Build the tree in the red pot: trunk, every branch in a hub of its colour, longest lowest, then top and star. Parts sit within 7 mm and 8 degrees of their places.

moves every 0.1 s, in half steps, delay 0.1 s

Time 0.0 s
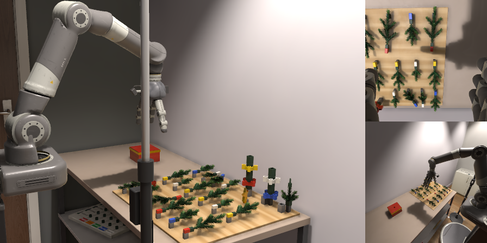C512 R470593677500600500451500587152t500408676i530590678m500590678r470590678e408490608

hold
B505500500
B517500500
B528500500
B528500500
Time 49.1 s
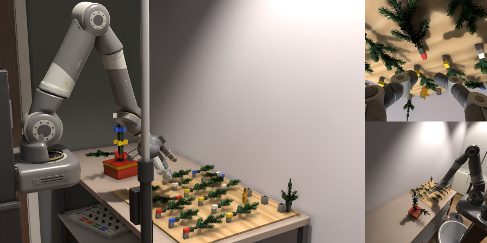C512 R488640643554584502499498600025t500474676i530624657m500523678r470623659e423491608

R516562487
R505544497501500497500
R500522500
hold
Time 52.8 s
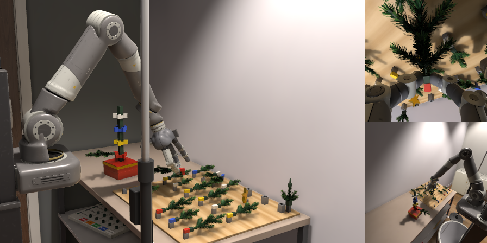C512 R495637667540592496516498599006t500485675i530594676m500514677r470597675e435499614

R504478602505516516500
R503476600507516515500
R500476600508518512500e528542539
R494476601506518510500
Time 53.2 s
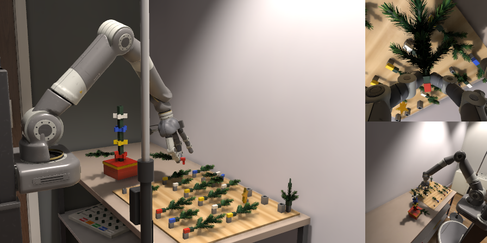C512 R496632690528596495530497595006t500485675i530594676m500514677r470595676e442507622

R488476600506520510500
R480474598506520510500
R474474596506518506500
R465476594505518504500
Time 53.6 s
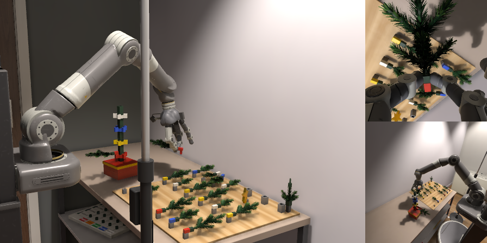C512 R493627713519598495544496590006t500485675i530594676m500514677r470594676e445517634

R456476590504520502500
R447476584502520499500
R436474577502518496500e464522554
R426476569498518494500e457520551
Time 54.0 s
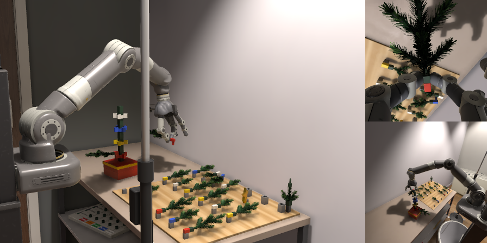C512 R483621733516599495558495582006t500485675i530594676m500514677r470594676e439524648

R419478559496518493500e448520555
R412480552495516492500e441518552
R407482548494514490500e438522552
R407482543494516490500
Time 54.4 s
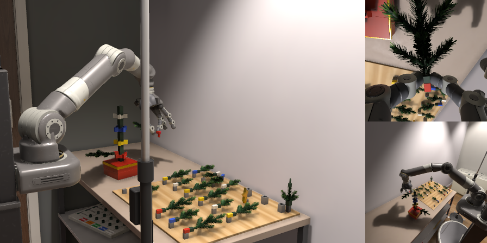C512 R465616747520597490568494573006t500485675i530594676m500514677r470594676e428529660

R404486540492516491500
R402490537493514493500
R399496527493514493500
R401504512493512493500
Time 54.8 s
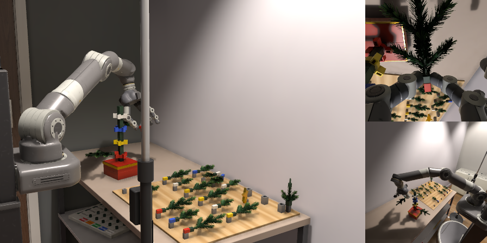C512 R443613756525595482576493565006t500485675i530594676m500514677r470594676e413536671

R410516489495508496500
R423528466497504499500
R443540451
R458550446
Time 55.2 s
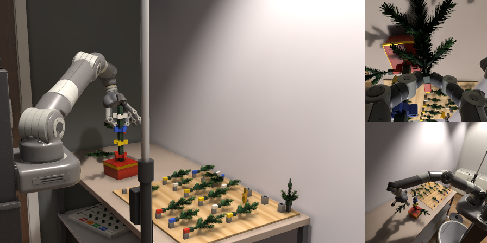C512 R423616754527593477580492559006t500485675i530594676m500514677r470594676e403534673

R477556450e522472479
R496554460e525488487
R507546474e520498494
R508532483
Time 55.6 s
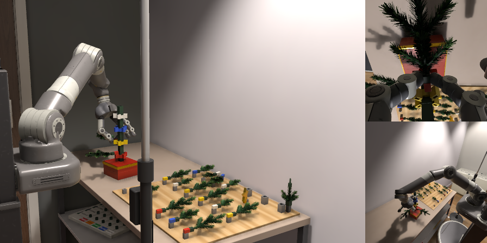C512 R417628743527593477580492560006t500485675i530594676m500514677r470594676e407527668

R506514491
hold
hold
R500500500
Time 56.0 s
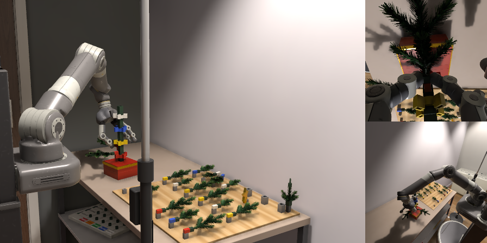C512 R418632741526594477580492560006t500485675i530594676m500514677r470594676e408527668

R500502500
R500506500499502498500
R501510502
R501512502
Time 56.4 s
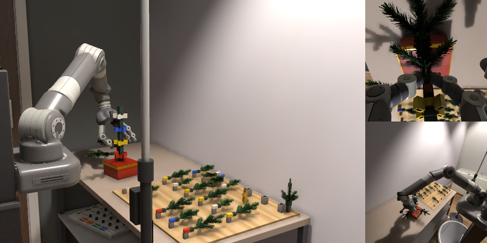C512 R418634741527593476580492559006t500485675i530594676m500514677r470594676e408528668

R502510499
R501510497
R502512496
R504514495503502501500
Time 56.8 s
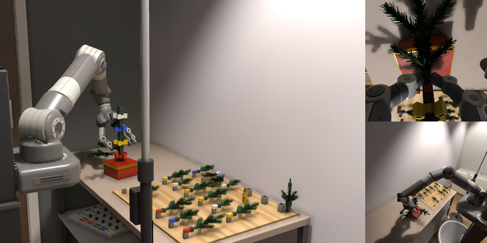C512 R419636741527593476580492559006t500485675i530594676m500514677r470594676e408529669

R504514495504502502500
hold
hold
R504508495
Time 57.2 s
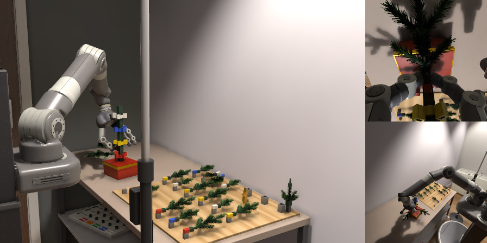C512 R419637741526594478581491558005t500485675i530594676m500514677r470594676e409529668

R504502495501498502500
R504498495
R504494495502500503500
R503496498
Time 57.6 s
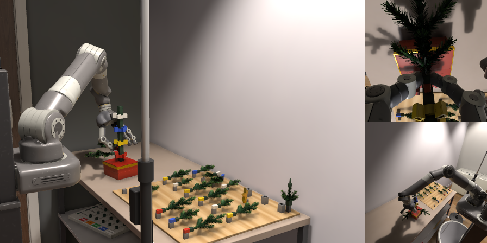C512 R419636741525594479580492559005t500485675i530594676m500514677r470594676e410528667

R502498499501500502500
R500504500
R502510499503500501500
R502512499
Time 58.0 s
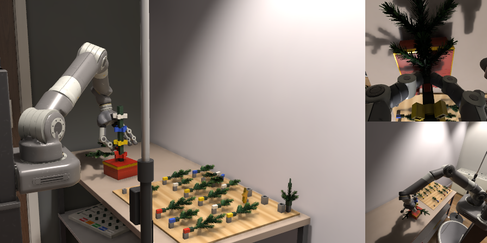C512 R419636741524595480580492559005t500485675i530594676m500514677r470594676e411527667

R502512496501500502500
hold
R502512496
hold
hold
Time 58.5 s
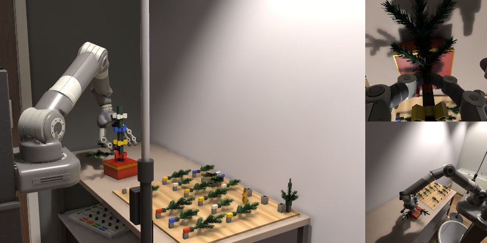C512 R419637741524595481580492559005t500485675i530594676m500514677r470594676e411527666

hold
R503506498
R503502498497500499500
R502498496
R502494496
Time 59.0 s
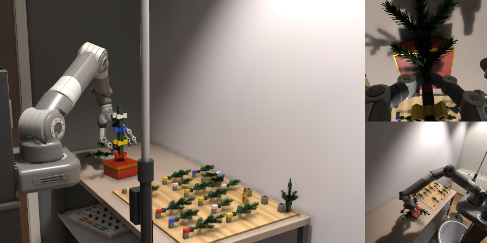C512 R419637741524595480580492559005t500485675i530594676m500514677r470594676e411527666

R501500497
R502506499
R502512499501500502500
R502512499
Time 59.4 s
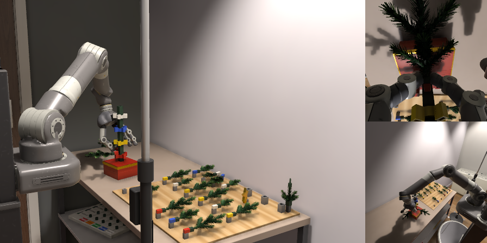C512 R419637741524595480580492559005t500485675i530594676m500514677r470594676e411527666

hold
hold
hold
Rt500509496m500484493
Rt500499500m500499500
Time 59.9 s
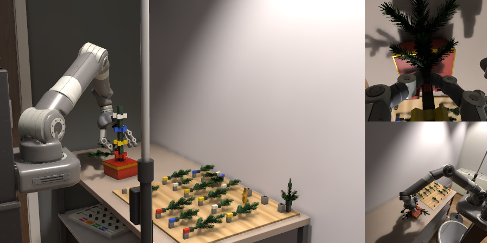C512 R419638741523595481580493559007t500484675i530594676m500515677r470594676e412527666

Rt500498500m500501500
R502500499t500497500m500502500
Rt500497500m500503500
Rt500493500i500509496m500507500r500509496
Rt500493500i500519490r500517491
Ri500520489r500517491
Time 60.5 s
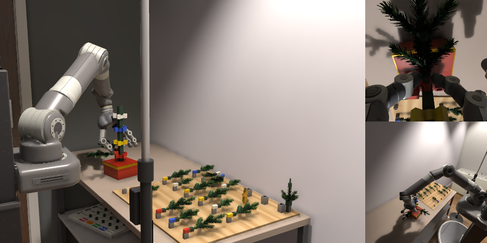C512 R420638740523595481580493559018t500479675i530599674m500520678r470599674e412527666

Ri500516489r500516489
Ri500512491r500514490
R498496501i500509492r500511491
R494480506t500499501i500507494r500507494
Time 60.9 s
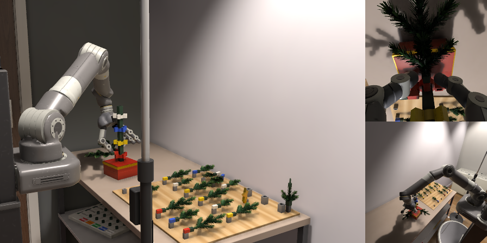C512 R419638741523595481580493559025t500475675i530620661m500523678r470619662e412527666

R489460512r500504497
R482434516i500505496
R478412521
R481400522i500503497e480480491
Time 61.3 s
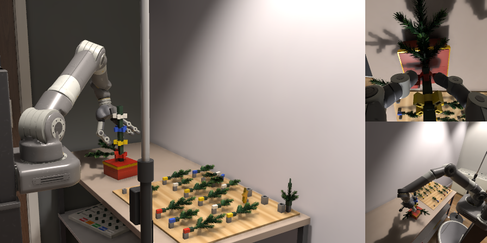C512 R416627744523595481580492559026t500474676i530623658m500523678r470625657e409525666

R485396517e483482492
R488396515
R487396513
R489394509
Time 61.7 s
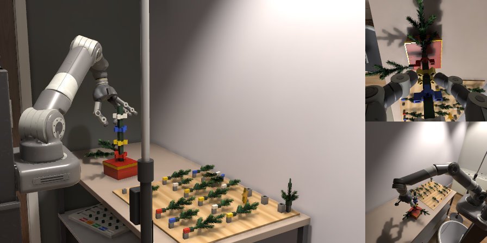C512 R413604748523595481580492559026t500474676i530625657m500523678r470625657e404520664

R497396499500502500500
R510402479499508498500
R523414454496514498500
R535434432494520499500
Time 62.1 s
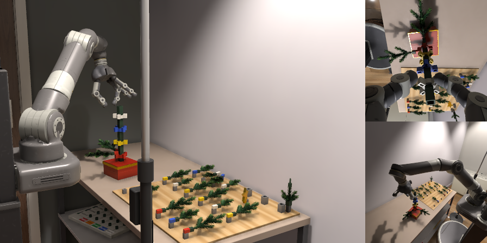C512 R413581745523595480583492556026t500474676i530625656m500523678r470625657e400516661

R547456418496524498500
R551476410496526498500
R551490405494526499500e525454432
R554500406494524499500
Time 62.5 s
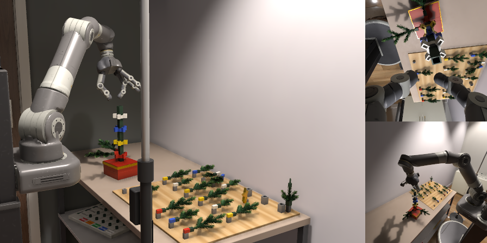C512 R423572727520595474591492540026t500474676i530625656m500523678r470625657e403504648

R554506406496524500500
R553512404496526500500
R552516407494526499500
R553518409494524499500
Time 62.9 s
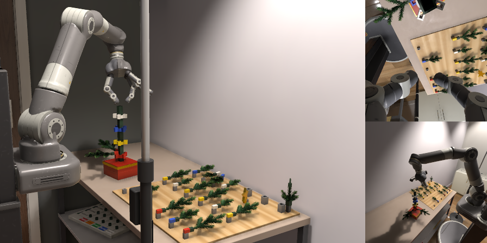C512 R435574706514594469597493522026t500474676i530625656m500523678r470625657e406495633

R553522409496524498500
R550524408497524499500
R550526411496522500500
R551530413496522500500
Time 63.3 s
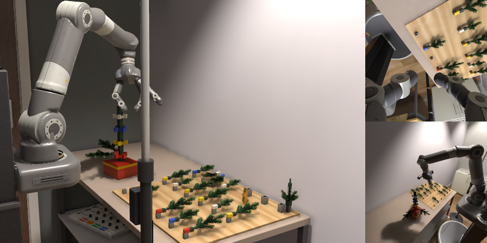C512 R446579685508593464600492503026t500474676i530625656m500523678r470625657e406490622

R550532411496524500500
R550534411496522500500
R549536414497522499500
R549538414497522499500
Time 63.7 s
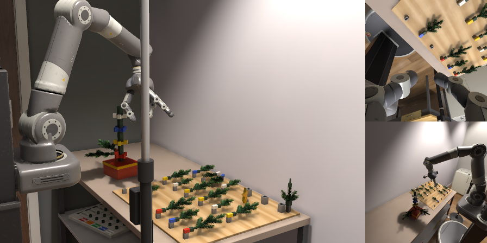C512 R458586665501592461599493486026t500474676i530625656m500523678r470625657e407488615

R549538414497522499500
R549540414497522499500
R548542416496522500500
R548544416496522500500
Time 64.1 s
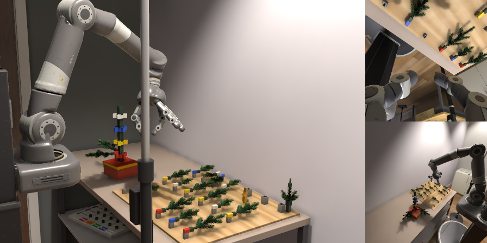C512 R468596646494591459595493469026t500474676i530625656m500523678r470625657e411487611

R548546416497522499500
R547546415497520499500
R546546416497520499500
R547548418497522499500
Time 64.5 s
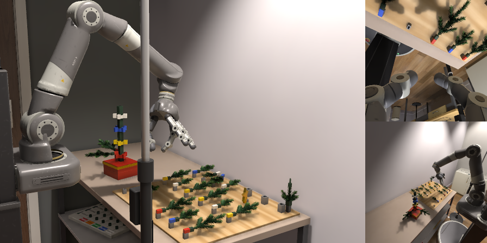C512 R479606627486590459588492454026t500474676i530625656m500523678r470625657e418490610

R547550418498522501500
R547550418498520501500e556526488
R547550418497520499500
R545552419497520499500
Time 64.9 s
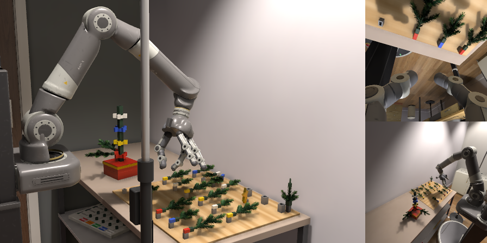C512 R489617608478589460579493439026t500474676i530625656m500523678r470625657e430495609

R545554421498520501500
R543554422498520501500
R543554422497518499500
R539558427497518499500
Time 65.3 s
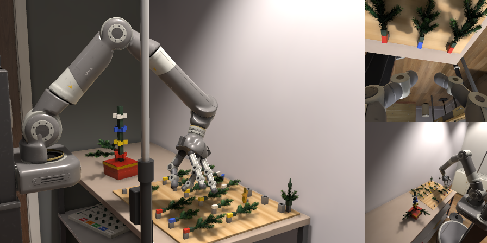C512 R499629590470588463569493428026t500474676i530625656m500523678r470625657e444503606

R538562433498516501500
R534564442498514501500
R525566453499512498500
R515556471e534538483
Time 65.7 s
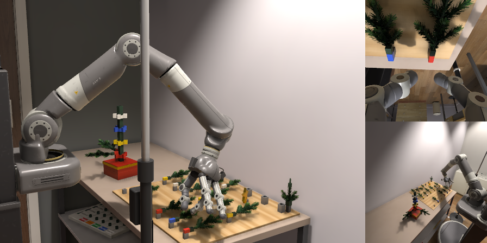C512 R507644576464587466559493420026t500474676i530625656m500523678r470625657e458516602

R507540488499502498500
R502522499
hold
hold
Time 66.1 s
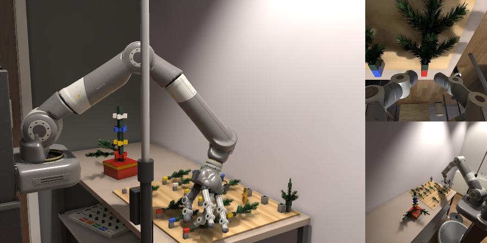C512 R509652574464587466557492418026t500474676i530625656m500523678r470625657e463522600

hold
R500514500502498499500
R500526500t500505500m500497501
R499530498t500506500m500496501
